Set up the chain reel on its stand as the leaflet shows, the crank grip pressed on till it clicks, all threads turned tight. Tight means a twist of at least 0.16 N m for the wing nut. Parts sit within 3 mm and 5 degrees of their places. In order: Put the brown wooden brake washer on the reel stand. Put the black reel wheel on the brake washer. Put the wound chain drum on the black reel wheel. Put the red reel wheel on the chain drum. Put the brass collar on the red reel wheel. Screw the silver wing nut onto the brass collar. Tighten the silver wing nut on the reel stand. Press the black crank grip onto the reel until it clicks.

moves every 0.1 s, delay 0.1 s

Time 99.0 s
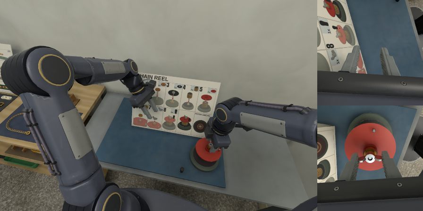C548 R556647325499600500493500400042e585542269 L495637358543586473447500415038e442546312

R500499499499561500500
R500499499499561500500
R500499499499560500500
R500499499500560500500
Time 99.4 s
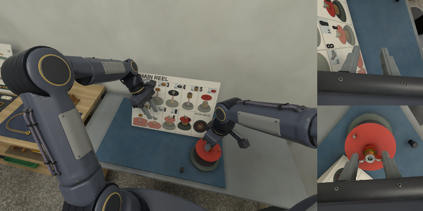C548 R556647325500600500417500444042e579539268 L495637358543586473447500415038e442546312

R500499499500560501500
R500499499500560501500
R500499499500560500500e483496499
R500499499500560500500
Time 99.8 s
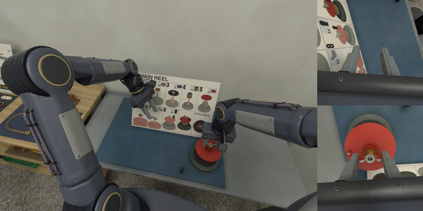C548 R556647325500600500404500530042e574538268 L495637358543586473447500415038e442546312

R500499499500560500500
R500499499500560500500
R500499499500561500500
R500499499500559500500
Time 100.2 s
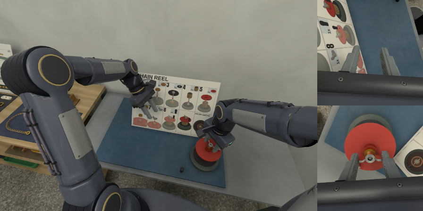C548 R556647325500600500464500593042e566536267 L495636358543586473447500415038e442546312

R500499499500560500500
R500499499500560500500
R500499499500560500500
R500499499500561500500
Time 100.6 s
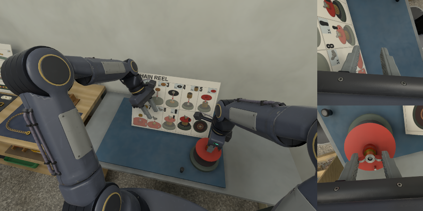C548 R556647325500600500540500592042e558536267 L495636358543586473447500415038e442546312

R500499499500559500500
R500499499500556500511e471503502
R500499499500535501500
R500499499500514500500
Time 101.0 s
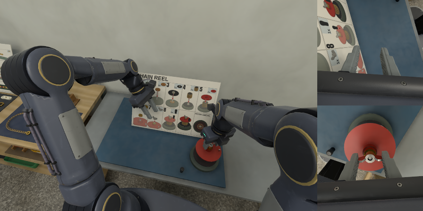C548 R556647325500600500596500529042e548536267 L495636358543586473447500415038e442546312

R501499499500502500500
hold
hold
R500500498500495500500
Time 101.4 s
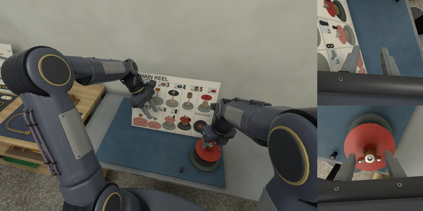C548 R556647325500600500599500517053e546536267 L495637358543586473447500415038e442546312

R500500498500475500500
R500500499500453500500
R501499499500442500500
R500499499500440500500
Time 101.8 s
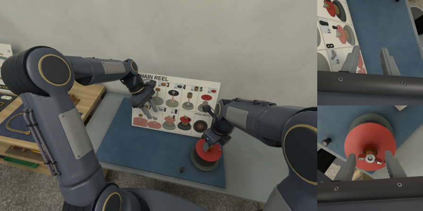C548 R556647325500600500580500560053e550536267 L495637358543586473447500415038e442546312

R500499499500440500500
R500499499500441500500
R500499499500441501500
R500499499500441501500
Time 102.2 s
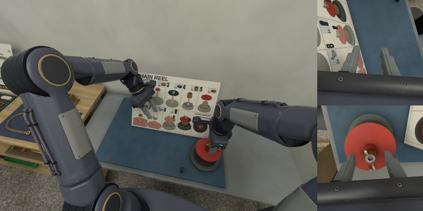C548 R556647325500600500514500599053e560536267 L495636358543586473447500415038e442546312

R501500499501440500500
R500500499501440500500
R500499498500441500500
R500499499500440500500
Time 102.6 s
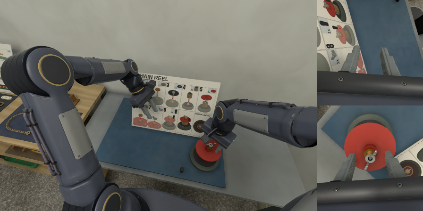C548 R556647325499600500424499565053e568537267 L495636358543586473447500415038e442546312

R500499499500440500500
R500500499500440500500
R500500499501440500500
R500499499501441500500
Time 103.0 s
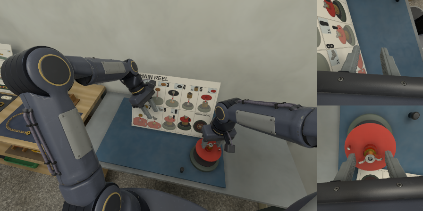C548 R556647325500600500402500481053e575538268 L495636358543586473447500415038e442546312

R500499499500440500500
R500500499500440500500
R500500499500440500500
R500499498501440500500
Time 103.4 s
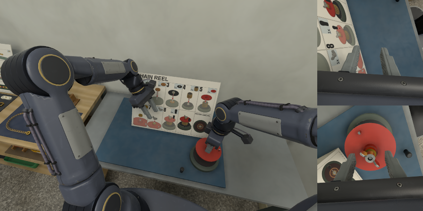C548 R556647325499600500454500411053e581540268 L495636358543586473447500415038e442546312

R500499499501440500500
R501500499501439500500
R500500499500441500500
R500499499500441499500
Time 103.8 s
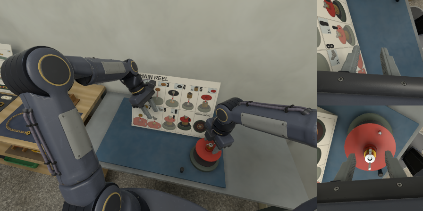C548 R556647325499600500540500409053e586542269 L495636358543586473447500415038e442546312

R500499499501440500500
R500500499501440500500
R500500499500439500500
R500500499500445500478
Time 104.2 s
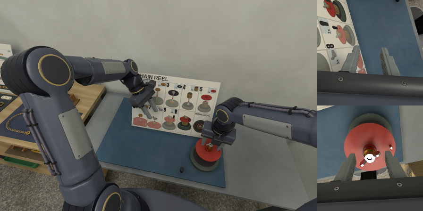C548 R556647325500600500597500475053e591545270 L495636358543586473447500415038e442546312

R500499499500466500500
R500499499500488500500
hold
hold
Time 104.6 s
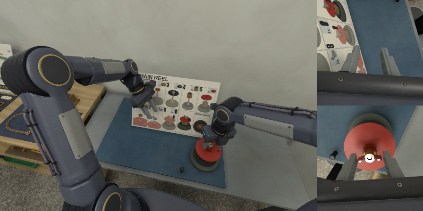C548 R556647325500600500599501517043e595547270 L495636358543586473447500415038e442546312

hold
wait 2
R500500499500523500500
R500500499500546500500
R500500499500554500500
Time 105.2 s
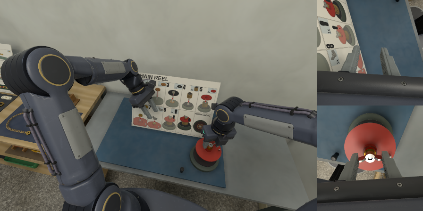C548 R556647325499600500600501503042e594547270 L495636358543586473447500415038e442546312

R500500499500557500500
R501500499500556500500
R501500499500556500500
R501500499500556500500
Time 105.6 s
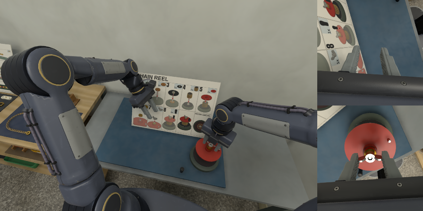C548 R556647325499600500570500429042e589544269 L495637358543586473447500415038e442546312

R501500499500555500500
R501500499500556500500
R501500499499557500500e485494499
R501500499499556500500
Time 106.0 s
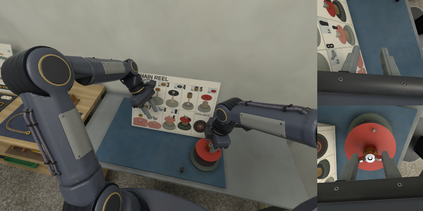C548 R556647325499600500494500400042e584541269 L495637358543586473447500415038e442546312

R501500499500556500500
R501500498500557500500
R501500498499557500500
R501500498499557500500
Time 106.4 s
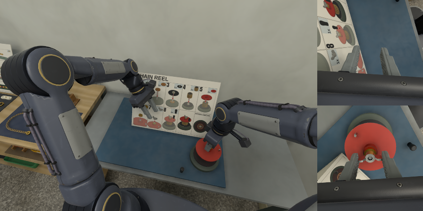C548 R556647325499600500429500430042e578539268 L495636358543586473447500415038e443546312

R500500498499557500500
R500500498500557500500
R500500498500557500500
R500500498500556501500
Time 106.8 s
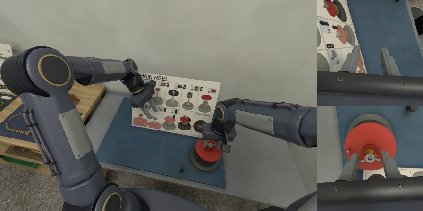C548 R556647325500600500401500517042e573537267 L495636358543586473447500415038e442546312

R500500498500556501500
R500500498499556500500
R500500498499556500500
R500500498500556500500
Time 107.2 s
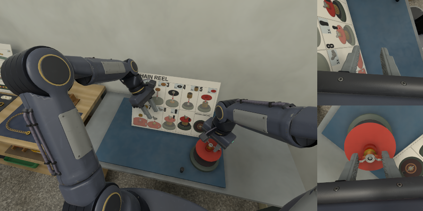C548 R556647325500600500447500585042e566536267 L495636358543586473447500415038e442546312

R500500499500556500500
R500500499500555500500
R500500499500556500500
R500500499500555500500
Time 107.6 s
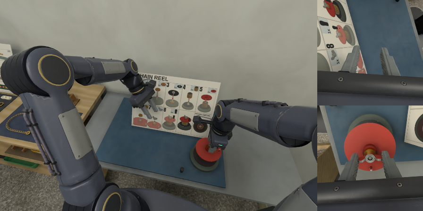C548 R556647325500600500528500596042e559536267 L495636358543586473447500415038e442546312

R500500499500556500500
R500500499499556500500
R500500499499553500511e471503503
R500500499500532500500
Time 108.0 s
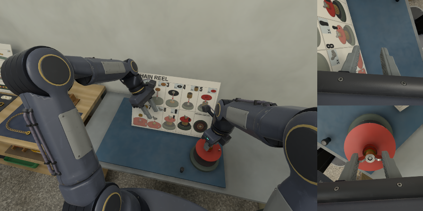C548 R556647325500600500590500543042e549536267 L495636358543586473447500415038e442546312

R500500499501512500500
hold
hold
hold
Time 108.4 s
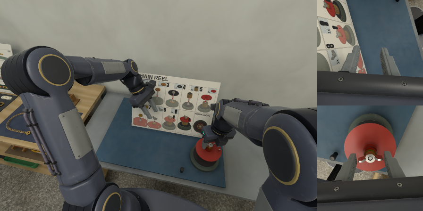C548 R556648325500600500599500515053e544536267 L495637358543586473447500415038e442546312

R501499499500496500500
R501499499500478500500
R500499499500458500500
R500500499500449500500
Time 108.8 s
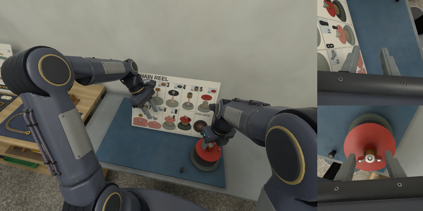C548 R556647325500600500596500529053e546536267 L495637358543586473447500415038e443546312

R500499499500447500500
R501499499500447500500
R501499499500447500500
R500500499500448500500
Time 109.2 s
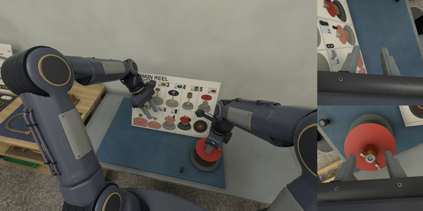C548 R556647325500600500548500588053e556536267 L495636358543586473447500415038e442546312

R500500499500448500500
R500499499500447501500
R500499498500448501500
R500499498501447500500
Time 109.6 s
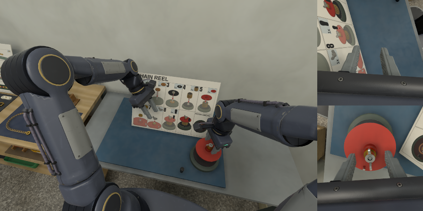C548 R556647325500600500472500596053e564536267 L495636358543586473447500415038e442546312

R500500499501448500500
R500500499500448500500
R500499499500448500500
R500499499500448500500
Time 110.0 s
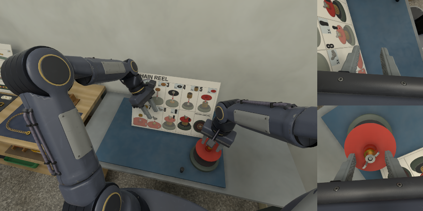C548 R556648325499600500412499548053e570537268 L495636358543586473447500415038e442546312

R500499499500452500478
R500499499500469500500
hold
R500500499
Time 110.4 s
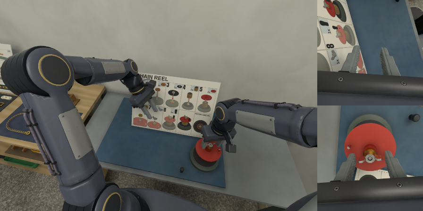C548 R556647325499600500401499484053e575538268 L495636358543586473447500415038e442546312

R500500499501500500500
hold
hold
hold
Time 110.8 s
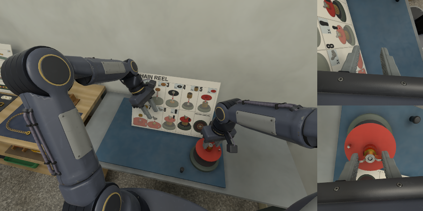C548 R556647325499600500401499483042e575538268 L495636358543586473447500415038e442546312

R500500499500518500500
R500500499500536500500
R500500499500543500500
R500500499499542500500
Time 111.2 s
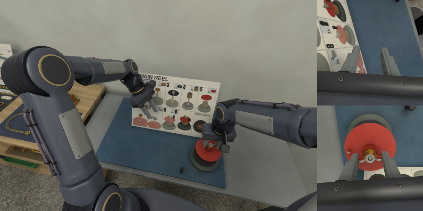C548 R556647325500600500401500517042e573538267 L495636358543586473447500415038e442546312

R501500499499544500500
R501500499500541500500
R501500499500535500500
R501500499500528500500
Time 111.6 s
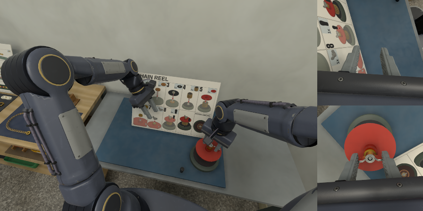C548 R556647325499600500429500571042e569537267 L495636358543586473447500415038e443546312

R500500499500516500500
hold
hold
R500500499500507500500
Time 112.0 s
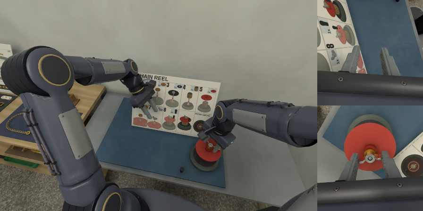C548 R556647325499600500444500583042e567536267 L495636358543586473447500415038e442546312

R500500499500511500500
R500500499500509500500
hold
hold
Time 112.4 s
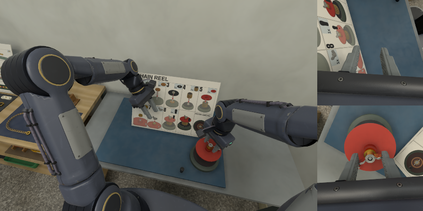C548 R556648325499600500453500588042e566536268 L495636358543586473447500415038e442546312

R501499499500500500511
hold
hold
hold
